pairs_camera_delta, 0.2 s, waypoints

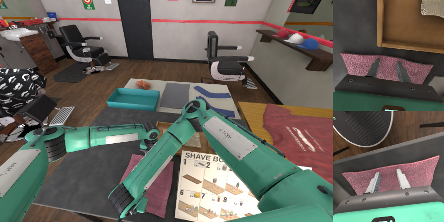R -126 410 562, 5 63 77, -98 -13 17, 45. L -83 270 723, -3 85 53, 98 14 -17, 45. Base. Head -9 41. Camera 697, 0 -75 -66

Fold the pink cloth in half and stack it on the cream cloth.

R: position x=+0 y=+2 z=+2 rotation rx=+0.2 ry=+0.0 rz=+0.3 grip=+1 | L: position x=+0 y=+2 z=+1 rotation rx=-0.1 ry=+0.0 rz=+0.0 | base forward=+0 left=+0 turn_left=+0.0 | head pan=+0.1 tilt=+0.0
